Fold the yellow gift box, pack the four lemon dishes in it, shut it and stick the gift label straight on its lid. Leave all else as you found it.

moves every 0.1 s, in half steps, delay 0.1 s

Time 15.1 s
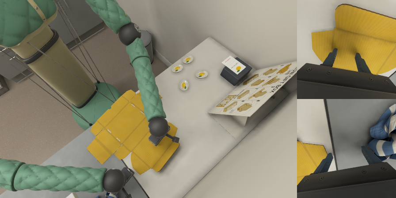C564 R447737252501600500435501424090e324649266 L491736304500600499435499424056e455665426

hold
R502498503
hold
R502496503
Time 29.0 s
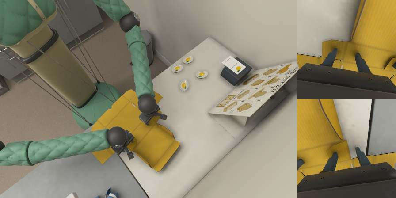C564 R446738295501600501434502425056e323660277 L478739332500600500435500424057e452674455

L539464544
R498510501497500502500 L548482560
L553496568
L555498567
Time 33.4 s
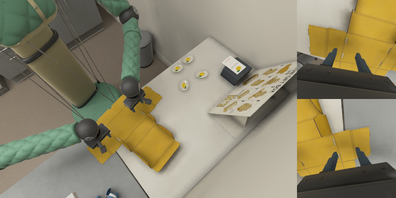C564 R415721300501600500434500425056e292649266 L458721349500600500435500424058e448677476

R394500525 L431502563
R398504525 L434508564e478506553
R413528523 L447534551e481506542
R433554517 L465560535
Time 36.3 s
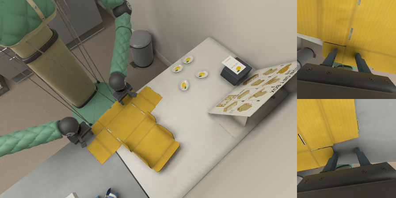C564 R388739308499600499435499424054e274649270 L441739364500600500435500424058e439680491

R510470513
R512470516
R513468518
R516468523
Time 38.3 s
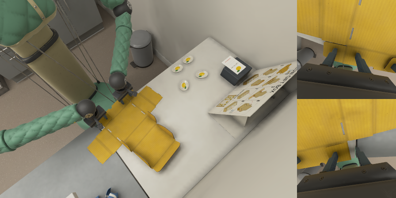C564 R407738329501600501435502424056e292663280 L442736367500600500435500424058e440679493

L547484565
L551496572
L551500572e526466562
R498516501 L549508569
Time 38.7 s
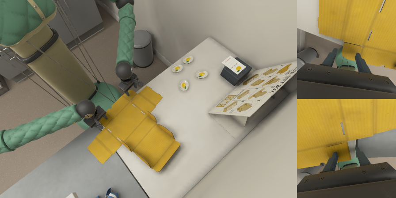C564 R407738329501600502435502424055e292663280 L452734380500600500435500424058e444673506

L544516560
L524520535
L509520515
L498518501
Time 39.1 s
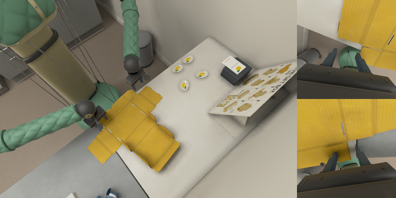C564 R407738329501600502435502424055e292663280 L458738389500600500435500424058e445669513

L495514496
L488508488
L483500484
L488494488
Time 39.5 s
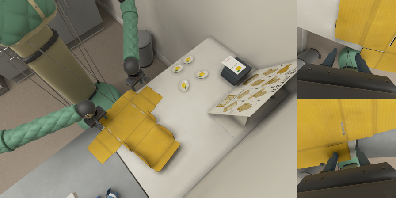C564 R407738329501600502435502424055e292663280 L457741387500600500435500424056e444670511

L488490488
L489486490498502501500
L488482488
L486478488
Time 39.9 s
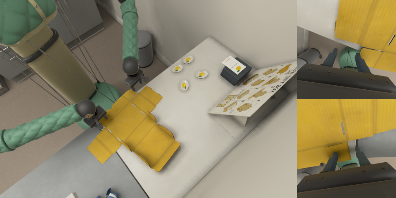C564 R407738329501600501435502424055e292663280 L457739387501600501434502425056e445670511

L486474488
L484470486
L482468483
L480470479
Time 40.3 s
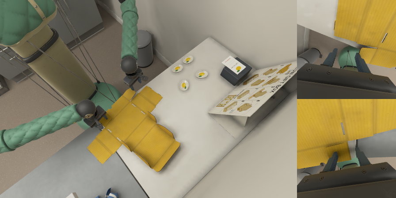C564 R407738329501600501435502424055e292663280 L456734386501600501434501425056e445670510

L476474477
L469478468
L461484458
L455494453
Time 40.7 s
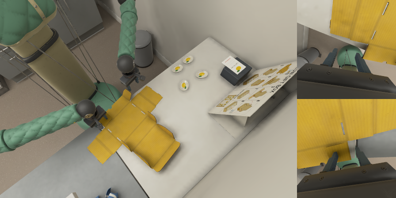C564 R407738330501600501435502424055e292663280 L451728381500600500434500425057e446671507

L460494454
L464500461
L467508466
L470516469
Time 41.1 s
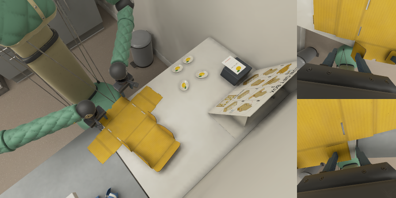C564 R407738329501600502435502424056e292663280 L443728372500600500434500425057e442676498

L473524472e490512469
L479534478e492510475
L485540483
L491536494
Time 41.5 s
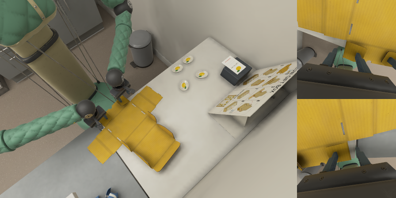C564 R407738329502600502435502424056e292663280 L438735366500600500434500425057e439680491

R497510499 L496522498499500498500
R495482499 L498490501492500491500
R495450496495502503508 L498468501484500482500
R499424494495502499500 L498456501478500476500
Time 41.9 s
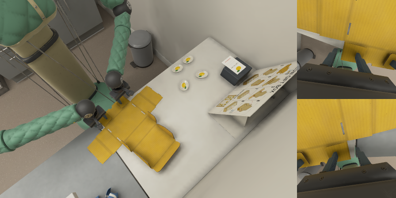C564 R407734329500600501435501424056e292662279 L438735365506600495434500425058e438680494

R505418490492500495516e509478476 L497456502476500472500
R523436476491500494500 L497460502475500471500
R543462462493500493509 L498462501475500471500
R555484452493500493500 L498466501475500471500
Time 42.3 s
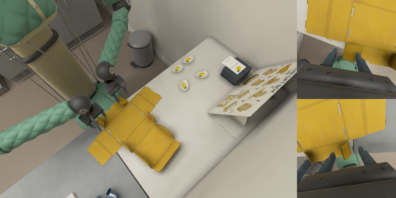C564 R410722325504600496434500424080e293659275 L437727365524595480434500425058e436679500

R560494449493500493509 L498466501475500471500e492494533
R565498449493500493500 L499466505474500469500e491492538
R562500448492500491508 L500470512472500470496
R556514454492500491500 L497486518473500472500
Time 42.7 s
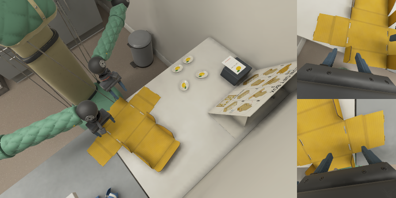C564 R423721314510599492435500424098e299658274 L437720365543583463434500424058e434677508

R545532463492500491500 L500504526475500471491
R527550479494500494500e520508509 L498520520475500471500
R511558491495500496500e510512513 L502530511474500469496
R501552497e506512513 L504534502474500469500
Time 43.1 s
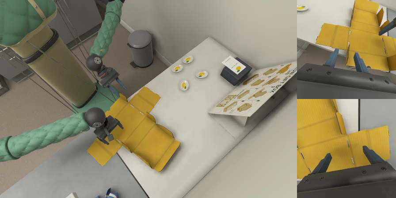C564 R431730307515598487434500424098e304660275 L437723369560561448435500424045e425676521

R498538501499500498503 L502530499476500472500
R498518501 L499518498485500483500
L498506501
hold
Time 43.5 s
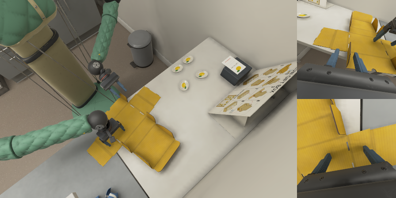C564 R431736307515598486434500424101e304661277 L438728369567547442435500424045e420677522

hold
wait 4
R498498501 L498500501
hold
hold
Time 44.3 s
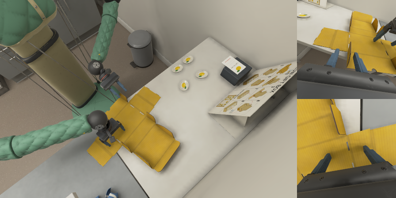C564 R431736307515598486434500424101e304661277 L438728369567547442435500424045e420677522

hold
R498498492499496498500 L490496495500496500500e498508485
R497498483499492498500 L484496486498494501478
R498506485 L496502482
